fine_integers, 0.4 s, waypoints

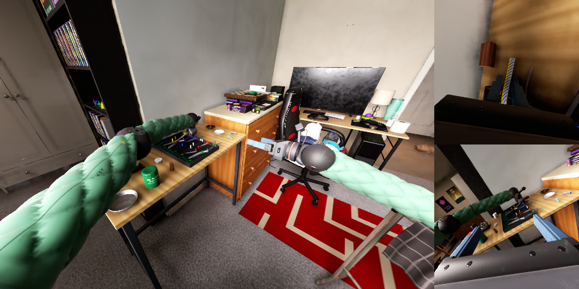R 652 -240 1065, 76 64 -7, 60 -75 -29, 110. L 1222 81 868, 66 18 -73, -57 -51 -64, 21. Camera 153 -15 1338, 87 -10 -48, -12 -99 0
65179,-23968,106452,-18790,-3807,-15687,11000,122184,8085,86794,-22456,11732,-7390,2070

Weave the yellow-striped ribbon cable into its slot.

65247,-24045,106367,-18790,-3816,-15691,11000,122136,7881,86752,-22429,11733,-7419,0
